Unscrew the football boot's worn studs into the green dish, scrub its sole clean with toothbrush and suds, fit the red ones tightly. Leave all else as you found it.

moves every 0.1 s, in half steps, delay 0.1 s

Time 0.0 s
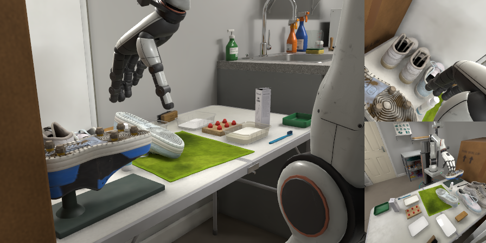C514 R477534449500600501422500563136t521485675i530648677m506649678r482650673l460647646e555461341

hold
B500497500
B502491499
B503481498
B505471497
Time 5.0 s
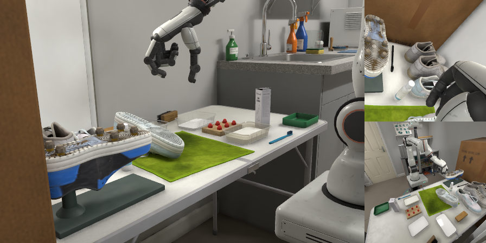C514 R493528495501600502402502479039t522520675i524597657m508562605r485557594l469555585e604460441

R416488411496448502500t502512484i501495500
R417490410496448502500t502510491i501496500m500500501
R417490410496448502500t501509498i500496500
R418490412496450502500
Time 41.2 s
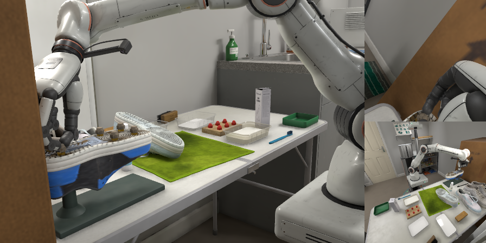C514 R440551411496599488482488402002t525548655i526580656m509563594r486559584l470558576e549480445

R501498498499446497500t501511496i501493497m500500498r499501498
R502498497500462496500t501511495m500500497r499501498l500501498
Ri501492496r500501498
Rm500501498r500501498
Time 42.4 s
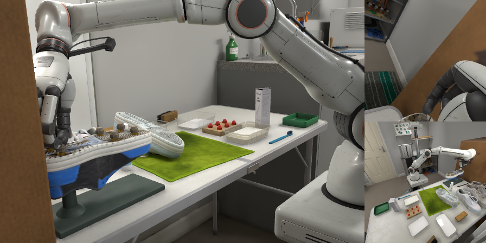C514 R440550411500599488494488401004t525547655i526581657m509563590r486561580l469559573e538490445

R507494504501572503500t500499500m500498510r500500505l501497507
R504496505501576503500m500498510r500497508l500498505
R505496503502574504500m499500509r500499504l501497505
R505496503502572504500m499501505r500500503l501498504
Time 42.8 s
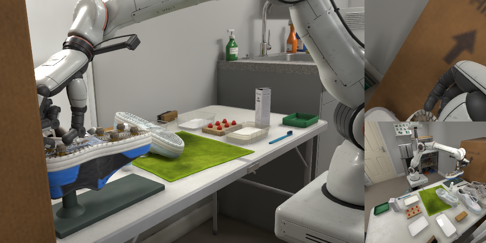C514 R440550412494599490439489422008t525545655i525588657m509561601r486558587l469556579e562471443

R506496501502568504500m500500503r500500503l501499504
R506498501503560502500m500500502
R506496501503552502500r500500503l501500502
R503496502502546504500m500501501r500500503l501500502
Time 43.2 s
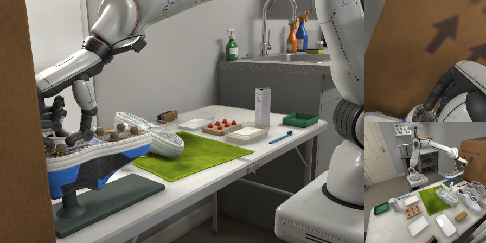C514 R441550412491599494413489453008t525545655i525589657m509561604r486559590l469555583e572466441

R504496500502540504500r500499502
R503498499502536501500
R502498501502534501500r500499501
R502500501503532502500
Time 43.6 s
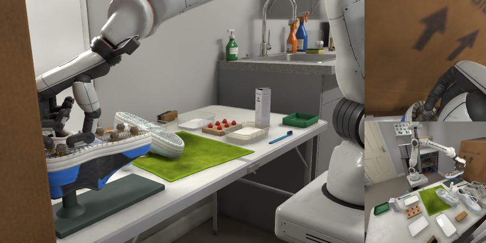C514 R441550412489599497403488480009t525545655i525589657m509562605r486558593l470555585e578464439

R503500499503534502500
R503502499503536499500
R503504499503538499500
R502502501502540501500
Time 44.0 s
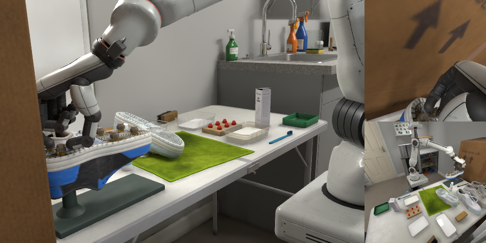C514 R441551412489599501401489509009t525545655i525588657m509562605r486557593l470555585e579464436

R502498501502534501500
hold
R500496500503504502500
hold
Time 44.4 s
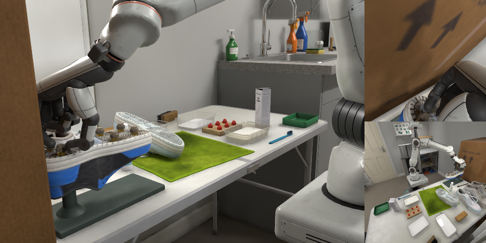C514 R441551413489599503404488524009t525545655i525588657m509562605r486557593l470555585e578464434

hold
hold
Rt500505499i501495500
hold
Ri501495500
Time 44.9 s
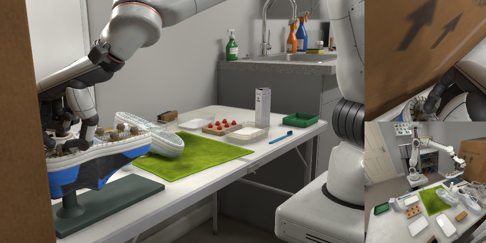C514 R441551413488599503404488524005t525548655i526586657m509562605r486557593l470555585e578464434

Rt500498500i500495500
Ri500495500
Rt500500499i500498499
Rt500504498i500497497m500500498r500500498l500501498
Rt500504499m500500496r500500496l500501497
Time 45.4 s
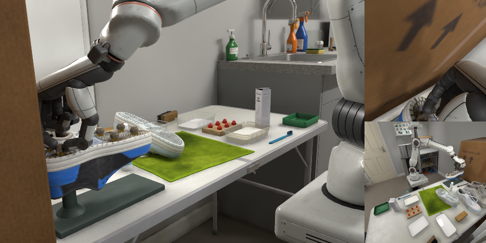C514 R441551413488599504404488524003t525547654i526582657m509562605r486557593l470555585e578464434

Rt500505499i501496498m500500495r500500496l501500496
Rm500500496r500501496l501501497
R502500501498490499500m500500497r500501497l500501497
R501500503498472499500t501505498i501495498m500500497r500501497l500501497
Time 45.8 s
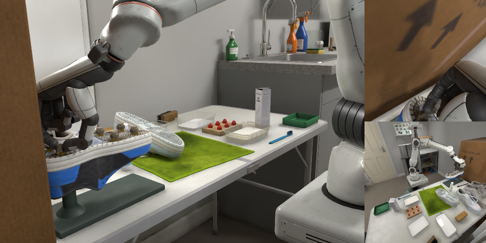C514 R441551412488599503403488521002t524549654i526581656m509562599r486558588l470557580e579464435

R501500503500462500500t502506498m500500496r499501497l500501497
R501500503500462500500
R501500503497464501500t501507497i500494498m500501497r500501497l500501498
R501500503497466501500t501508497i501493497m500501497r500501497l501501498
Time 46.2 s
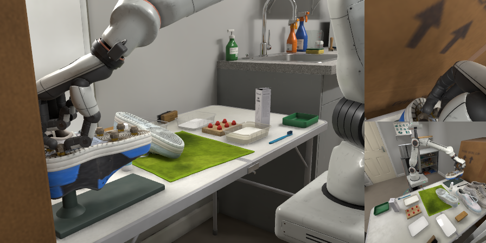C514 R441551413488599501401489497002t524549655i526581656m509562595r486559585l469558577e579464437

R501500503499468502500
R500500500500468500500t501509496i501492496m500501497r500501498l500501498
R500500500498466499500t502510496r500501497
R499500502497462501500
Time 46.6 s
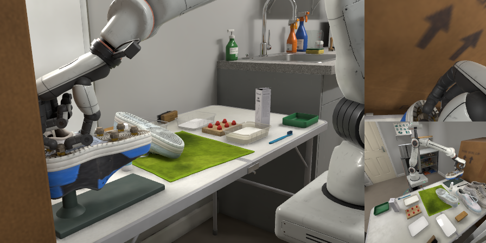C514 R441551412489599498406489469002t524549655i526581656m509564591r486560581l469559574e577464439

R499500502497458501500
R499500502498452499500m500500498r499501499l500500499
R498500499498446499500
R498498499497438501500
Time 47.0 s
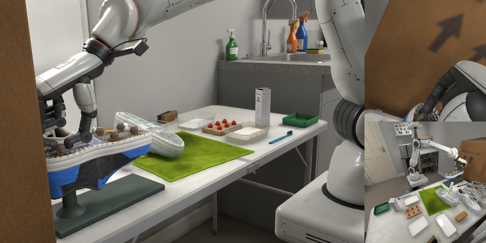C514 R441551412491599494422489438002t524549655i526581656m509564589r485561580l468559573e570467441

R498498499496432500500
R498498499496426500500
R498498499498424499500
R499498497498426499500
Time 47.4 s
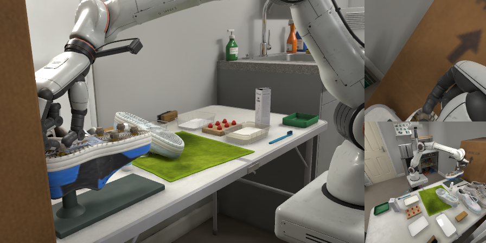C514 R441551412494599490459488410002t524549655i526581656m509564589r485561580l468559573e558473444

R499498497498430496500
R499498497498438496500
R499498497498444496500
R502498497499466497500
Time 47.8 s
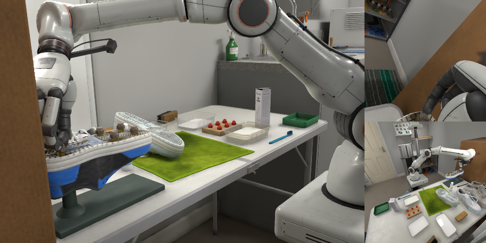C514 R440551411499599488507488401002t525549655i526581656m509564589r485561580l468559573e538489445

hold
hold
R503498499t500508496i501494498
R503496499501502498500t500503498i500498499
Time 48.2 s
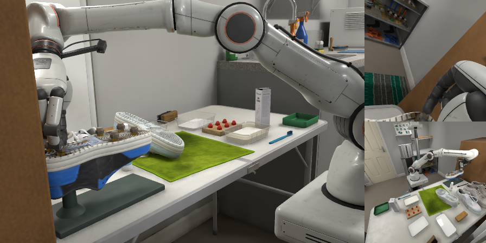C514 R440551411502599488517488402002t525549655i526581656m509564589r485561580l468559573e532497445

R503492499500520500500t500499500i500501500
R503490502500542500500
R505488503500558500500t500498500i499503500
R503492502499566502500t500495500i499506500m500499504r500499502l500499502
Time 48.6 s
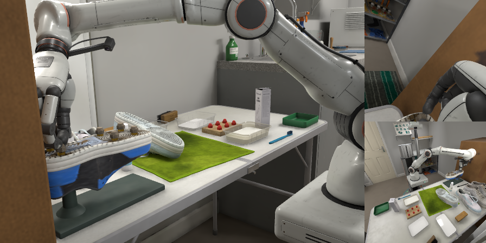C514 R440550411500599488490489401004t525548655i526582656m509564589r485561580l468559573e542486445

R503494502501570503500t499497500m500498509r500500505l501497507
R505496503501576503500m500497511r500498505l501498504
R505496503502576504500i500501500m500499510r501496506l502497505
R508496502502574504500m499501507r501497506l502498504
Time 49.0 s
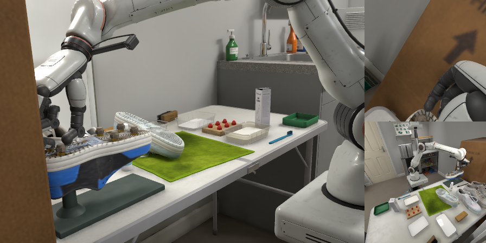C514 R440550412495599490440489421008t524545655i525588656m509561601r486558586l469556578e561471443

R506496501502568504500t500501500m500500503r500498505
R506496501502560504500m500501502l501500503
R503496502502552504500r500500503
R504498500502546504500l500501502
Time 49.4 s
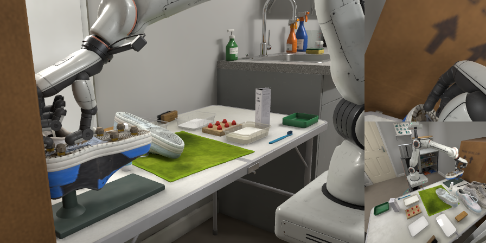C514 R441550413490599494411489456008t524545655i525588657m509562605r486556592l470555583e574465440

R504498500503538502500r500501502
R504498500503534502500
R503500499502534501500l500500501
R503502499502532501500
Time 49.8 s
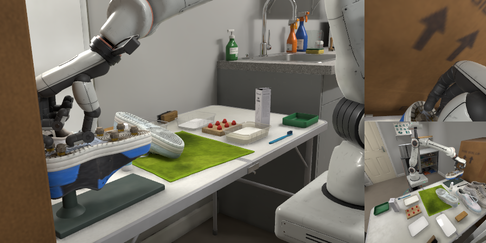C514 R441550413489599497403488479008t524545655i525588657m509562605r486557593l470555584e578464439

R503502499502532501500
R504504500502534501500m500500501
R504504500503534499500
R502502501504536500500
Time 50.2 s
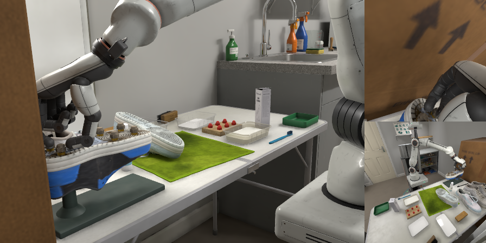C514 R441551413488599499401488504008t524545655i525588657m509562605r486557594l469555585e580464437

R502500501503528502500
hold
R502498501
hold
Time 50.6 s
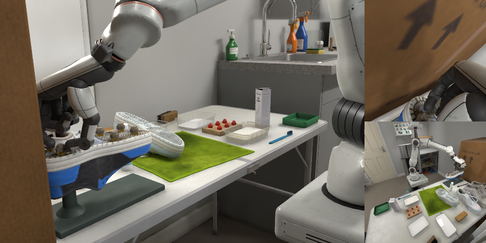C514 R441551413488599502403487519008t524545655i525588657m509562606r486557594l470555585e579464435

hold
Rt500505500i500495500
hold
Rt500504500i501495500
Rt500498499i501495500
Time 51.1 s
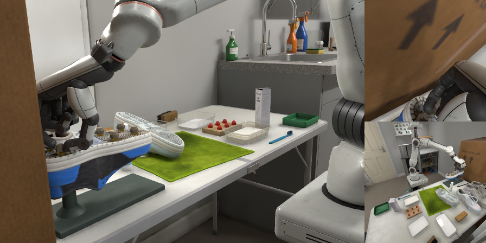C514 R441551413488599503403488519004t524548655i525584657m509562606r486557594l470555585e579464435

Rt500498499i501495500
Rt500502499i500498499l501500499
Rt500505498i500498497m500500497r500500497l501501497
Rm500500495r500500496l501501496
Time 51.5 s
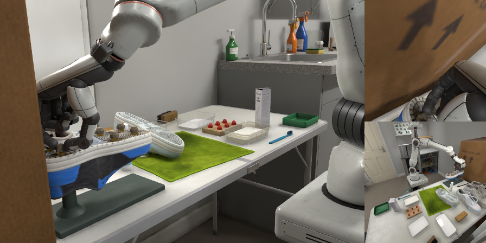C514 R441551413488599503403487519003t524547655i526581657m509562606r486557594l470555585e579464435

R502500501500490500500t501505499i501496499r500500496
R500498500500476500500m500500496r500501497l500501497
R500500500498466499500m500500497r500501497
R500500500498464499500
